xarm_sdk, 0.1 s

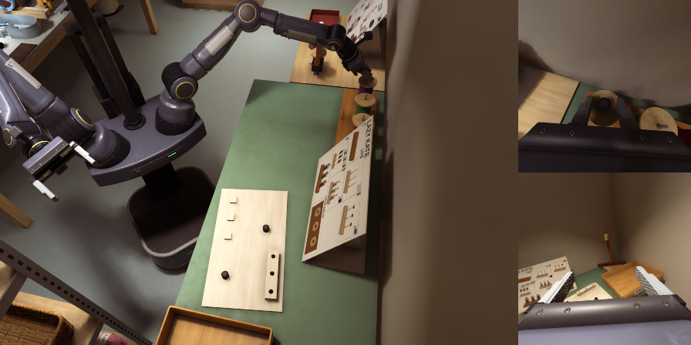R 431 -218 400, 94 32 -7, 32 -94 -9, 110. L 379 842 176, 35 56 -75, 85 -53 0, 42. Camera 1125 -69 1089, -52 28 -81, 54 84 -6
right.set_servo_cartesian([431.4, -218.2, 399.8, -129.5, -83.5, -31.7])
right.set_gripper_position(850)
left.set_servo_cartesian([379.2, 842.2, 175.9, -179.8, -41.2, 57.9])
left.set_gripper_position(323)

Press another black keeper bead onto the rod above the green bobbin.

right.set_servo_cartesian([431.5, -218.2, 399.8, -129.5, -83.5, -31.8])
left.set_servo_cartesian([376.2, 835.7, 182.2, -179.8, -41.1, 57.9])
